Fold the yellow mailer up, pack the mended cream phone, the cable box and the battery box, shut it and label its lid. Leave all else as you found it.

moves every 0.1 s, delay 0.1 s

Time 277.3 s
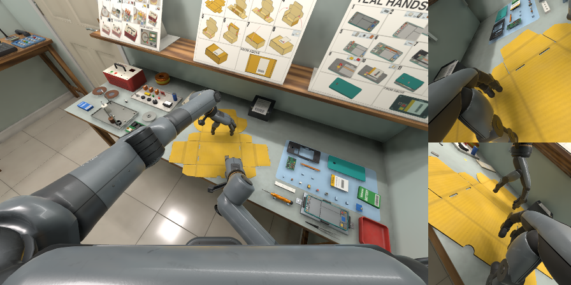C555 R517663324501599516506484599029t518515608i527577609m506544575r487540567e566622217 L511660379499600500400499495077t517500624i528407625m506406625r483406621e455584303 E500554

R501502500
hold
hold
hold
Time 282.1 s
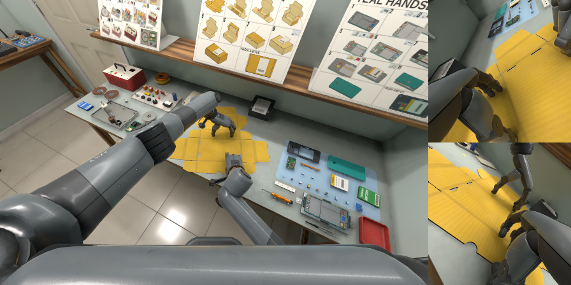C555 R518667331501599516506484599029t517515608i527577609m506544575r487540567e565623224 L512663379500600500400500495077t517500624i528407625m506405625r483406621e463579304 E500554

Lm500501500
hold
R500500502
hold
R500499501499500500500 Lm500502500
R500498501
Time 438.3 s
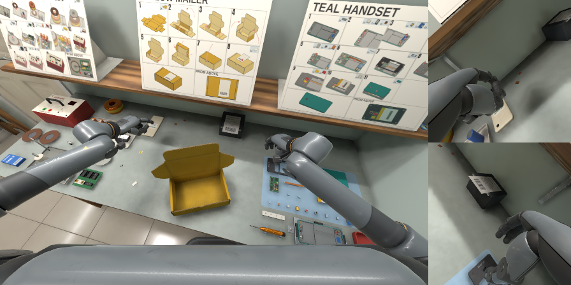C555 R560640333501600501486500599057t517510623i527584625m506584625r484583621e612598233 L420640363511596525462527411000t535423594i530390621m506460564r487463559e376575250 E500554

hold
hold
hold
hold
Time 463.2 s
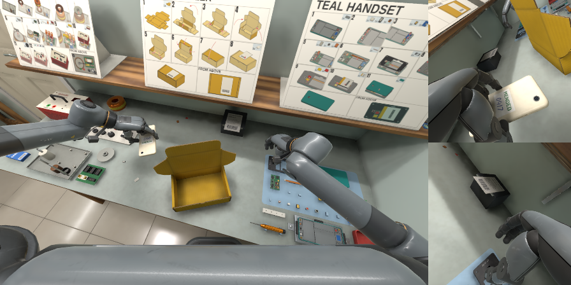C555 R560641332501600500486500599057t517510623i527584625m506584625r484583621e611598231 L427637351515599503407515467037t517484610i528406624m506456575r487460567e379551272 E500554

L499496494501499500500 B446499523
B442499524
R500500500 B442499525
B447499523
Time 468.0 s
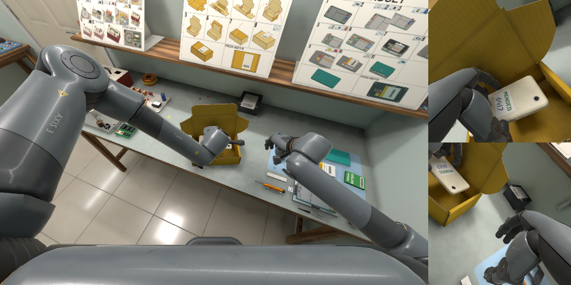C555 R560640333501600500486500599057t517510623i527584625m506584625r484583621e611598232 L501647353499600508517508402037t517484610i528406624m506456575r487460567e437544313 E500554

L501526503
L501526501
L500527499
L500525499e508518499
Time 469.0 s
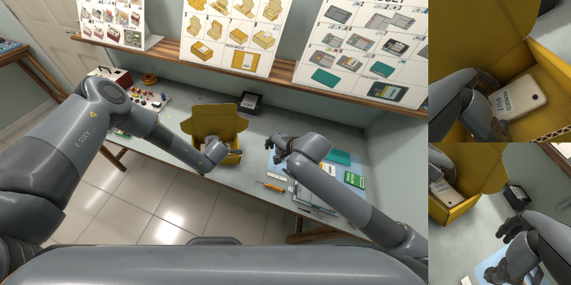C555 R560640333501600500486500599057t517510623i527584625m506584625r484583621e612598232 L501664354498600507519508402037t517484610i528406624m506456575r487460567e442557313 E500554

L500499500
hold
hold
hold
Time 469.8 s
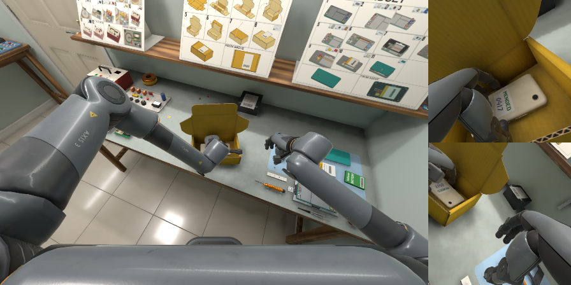C555 R560640333501600500486500599057t517510623i527584625m506584625r484583621e612598233 L501664354498600507519508402037t517484610i528406624m506456575r487460567e441557313 E500554

hold
Lt500501500i500497500
L500501499t500501500i501495499
Li501495499
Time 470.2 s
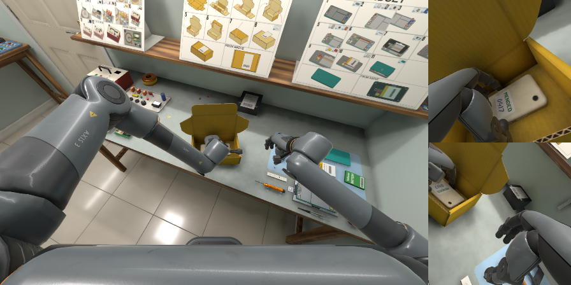C555 R560640333501600500486500599057t517510623i527584625m506584625r484583621e612598233 L501664354498600507519508402038t517484610i528402625m506456575r487460567e441557313 E500554

hold
Li500496499
hold
Li500498499
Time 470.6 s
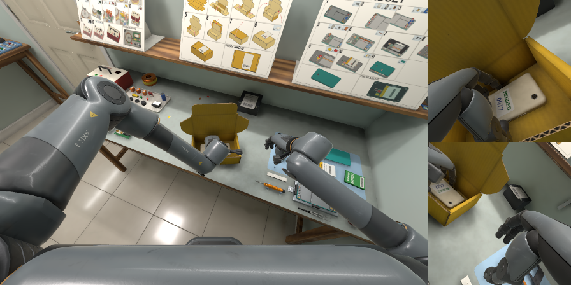C555 R560640333501600500486500599057t517510623i527584625m506584625r484583621e612598233 L501664354498600507519507402040t517484610i529399624m506456575r487460567e441557313 E500554

Li500500499
Li500502500
L499499500
L500494500i500501501
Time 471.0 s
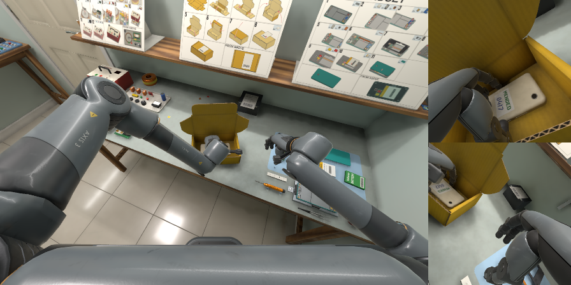C555 R560640333501600500486500599057t517510623i527584625m506584625r484583621e612598232 L501664354498600507519507402040t517484610i529400624m506456575r487460567e441557313 E500554

L500487500
L500478500
L499470500e493476501
Re501499500 L499465500e493472500
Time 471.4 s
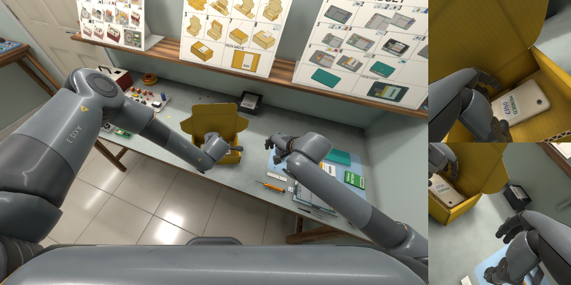C555 R560640333501600500486500599057t517510623i527584625m506584625r484583621e612598232 L501657354499600507519508402040t517484610i528400625m506456575r487460567e439554313 E500554

L500466500e494475499
L500479500
L500493500
hold
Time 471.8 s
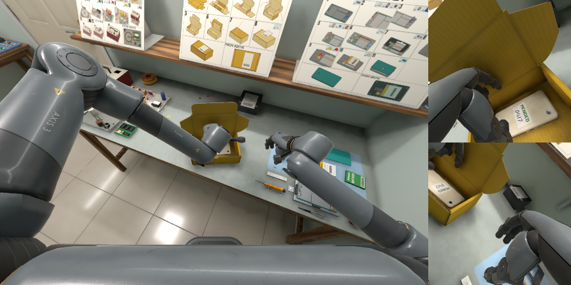C555 R560639333501600500486500599057t517510623i527584625m506584625r484583621e612597233 L501644354499600508519508402039t517484610i528400625m506456575r487460567e437543313 E500554

hold
hold
R502481512501496501500 L496492493499506500500
R505461523503492501500 L492484485497511500500
R505453528504490501500 L491481483496513500500
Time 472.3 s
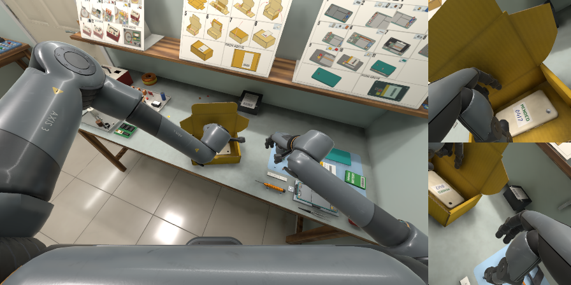C555 R560636335500600501484499599057t517510623i527584625m506584625r484583621e613596235 L501643352499600507515507401039t517484610i528400625m506456575r487460567e435541313 E500554

R505454528503490502500 L491482483496513500500
R506454528503490502500 L492481483497513500500e479477491
R506455527503491501500 L493483483497513500500e480479490
R506455527504491501500 L495490490498508500500e487487493
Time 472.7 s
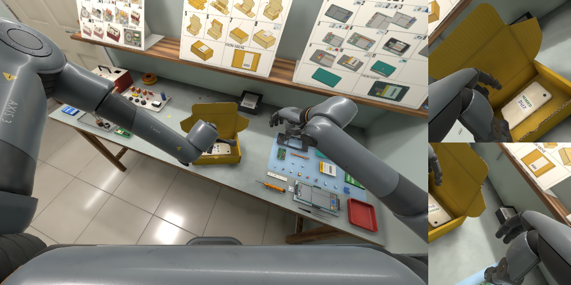C555 R563616347498600506469494595057t517510623i527584625m506584625r484583621e618588246 L497635344500600502495502400039t517484610i528400625m506456575r487460567e425532309 E500554

R506455528504491502500 L498497497
R506455528503491502500
R506458526503491502500
R504473516502494501500 L500500500
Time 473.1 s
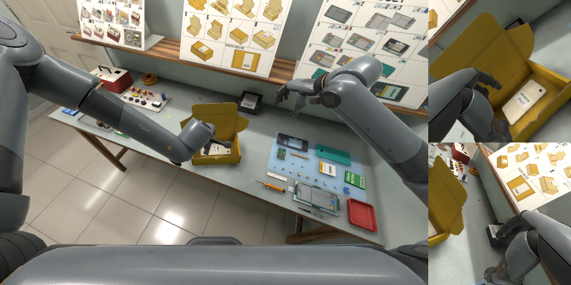C555 R565597360495599511456488589057t517510623i527584625m506584625r484583621e618580258 L496633342500600501488501401039t517484610i528400625m506456575r487460567e422529307 E500554

hold
hold
hold
hold
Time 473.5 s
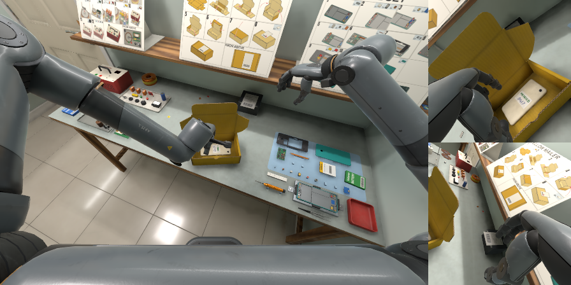C555 R566590364493599512451486586057t517510623i527584625m506584625r484583621e618578262 L496633342500600501488501401039t517484610i528400625m506456575r487460567e422529307 E500554

L501501499499500500500
L504502496498502499500
L509503492498504499500e496509501
L513504488497506499500e495516502
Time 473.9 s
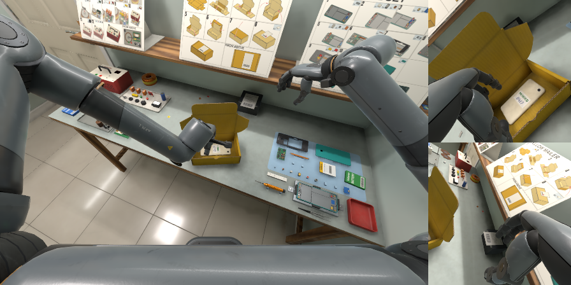C555 R566590364493599512451486586057t517510623i527584625m506584625r484583621e618578262 L496633341500600499487499401039t517484610i528400625m506456575r487460567e422529307 E500554

L517504484495507499500e494520502
L521504481495509498500e494522502
L523504479495511496500e492527500
L525501478494512495500e490532498
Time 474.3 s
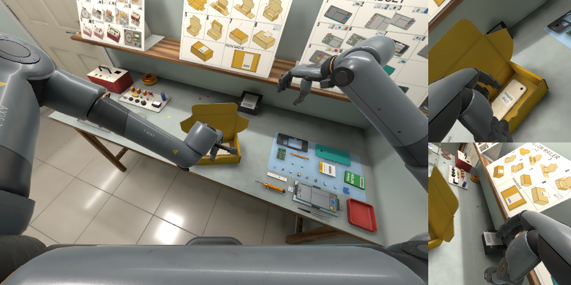C555 R566591364493599512451486586057t517510623i527584625m506584625r484583621e618578262 L504635334501600493476493403039t517484610i528400625m506456575r487460567e420538308 E500554

L525498478494512495500e490535497
L524495480495513494500e489538494
L523492483496513493500e487539491
L519489487498513492500e486540487
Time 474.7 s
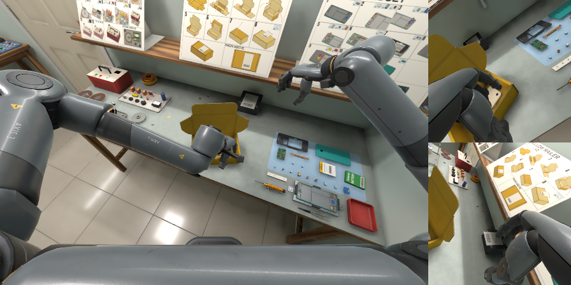C555 R566590364493599512451486586057t517510623i527584625m506584625r484583621e618578262 L515634324506598484457488410039t517484610i528400625m506456575r487460567e416553307 E500554

L515487491499512491500e485543483
L510486497500511490500e485543479
L503485502502510490500e485541475
L496486507504508491500e485540471
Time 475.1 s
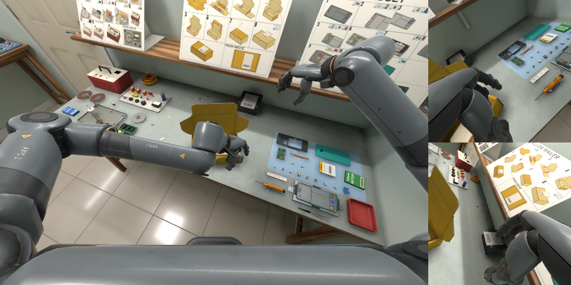C555 R566590364493599512451486586057t517510623i527584625m506584625r484583621e618578262 L522629321515597480440493420039t517484610i528400625m506456575r487460567e410571300 E500554

L489488512506507492500e486539468
L481491516507505494500e487536465
L473494518507503495500e487532462
L467497519508502497500e488528461
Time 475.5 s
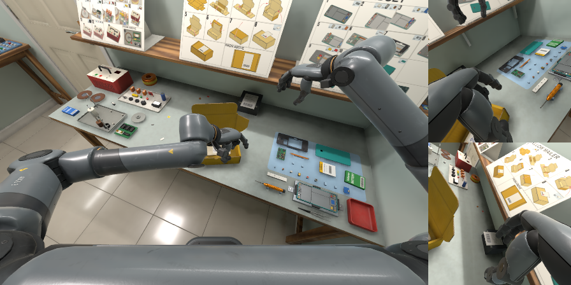C555 R566590364493599512451486586057t517510623i527584625m506584625r484583621e618578262 L517623326524596485432506427039t517484610i528400625m506456575r487460567e403588287 E500554

L462501519509501498500e490524460
L458504517509500500500e491520460
L455506515508499502500e492516462
L454508512507498503500e493513464
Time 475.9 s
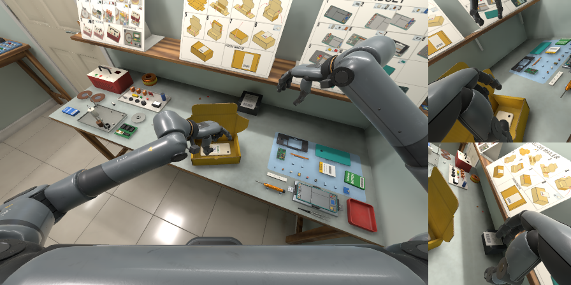C555 R566590364493599512451486586057t517510623i527584625m506584625r484583621e618578262 L501623334527596497431518430039t517484610i528400625m506456575r487460567e398598269 E500554

L455509509507498504500e494510466
L458509507507498505500e495507469
L462509504506498505500e497505473
L466508502504499505500e497503477
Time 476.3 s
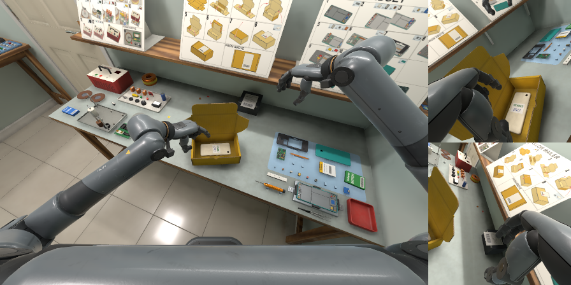C555 R566590364493599512451486586057t517510623i527584625m506584625r484583621e618578262 L481627339522597508432522430039t517484610i528400625m506456575r487460567e395603253 E500554

L472506500503499505500e498502482
L479505500503499504500e499501486
L486503500e499501491
L492501500e500500496
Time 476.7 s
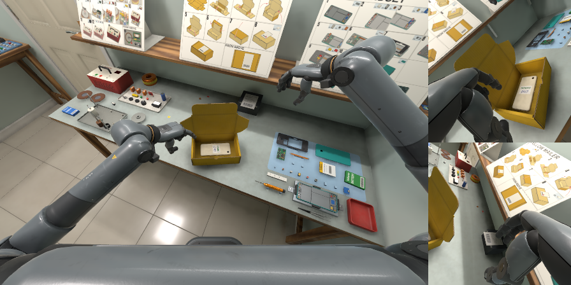C555 R566590364493599512451486586057t517510623i527584625m506584625r484583621e618578262 L468630340516598514431521431039t517484610i528400625m506456575r487460567e393604245 E500554

L497501500500500501500
L500500500
hold
hold
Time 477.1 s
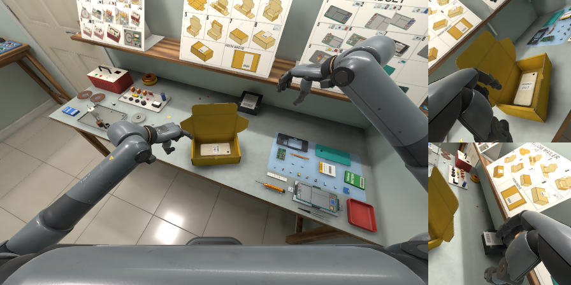C555 R566590364493599512451486586057t517510623i527584625m506584625r484583621e618578262 L466631340515598515431521431039t517484610i528400625m506456575r487460567e393604243 E500554

Li500499500
Lt500503505i500498500m500500508
Lt500512512i500496500m500491528
Lt500523512i500495499m500465545
Lt500523507m500443540
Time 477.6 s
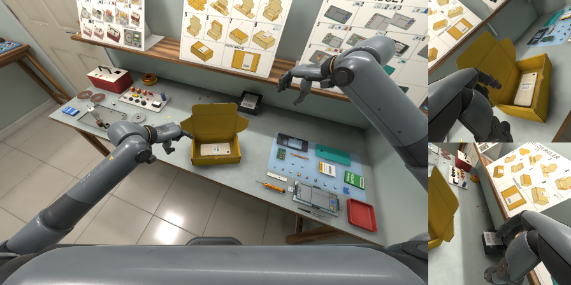C555 R566590364493599512451486586057t517510623i527584625m506584625r484583621e618578262 L466630340515598515431521431045t517488615i529397625m506456585r487460567e393604243 E500554

Lm500453522
Lm500470504
Lt500504499m500486499
hold
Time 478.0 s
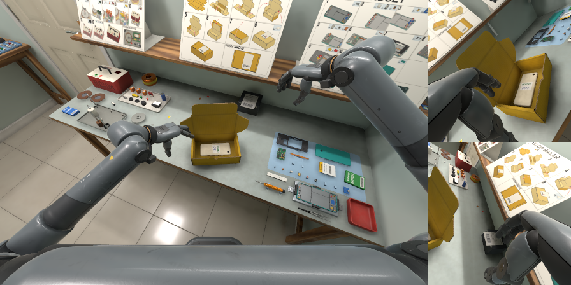C555 R566590364493599512451486586057t517510623i527584625m506584625r484583621e618578262 L466630340515598515431521431096t517511622i529394624m506402625r487460567e393604243 E500554

Lm500495500 B500500501
B499500506
B497500515
B496500526
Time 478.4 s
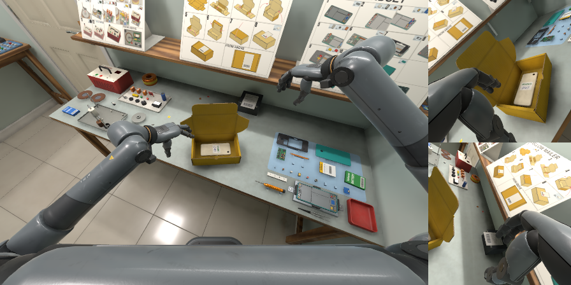C555 R566590364493599512451486586057t517510623i527584625m506584625r484583621e618578262 L466630340515598515431521431096t516513622i529394624m506393625r487460567e393604243 E500554

R498499499 B494500537
L498500499 B493500545
R498499500 B492500552
L499500500 B490499559
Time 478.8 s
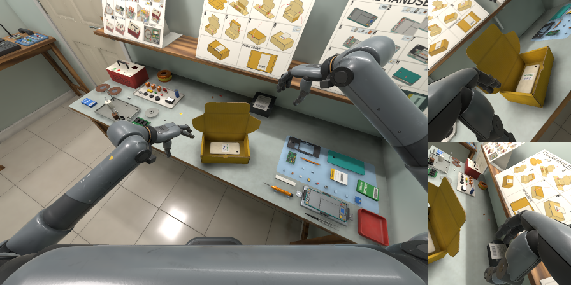C555 R566590364493599512451486586057t517510623i527584625m506584625r484583621e618578262 L465630340515598515431521431096t516513622i529394624m506393625r487460567e393604243 E500554

B489499566
B488499572
R499499500 B487499575
R499500500 L499500499500499500500 B487499579
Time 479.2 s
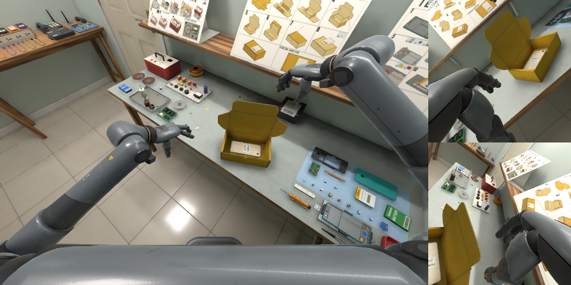C555 R566590364493599512451486586057t517510623i527584625m506584625r484583621e618578262 L465630340515598515431521431096t516513622i529394624m506393625r487460567e393604243 E500554

B487499582
B486499583
B486499582
B486499581
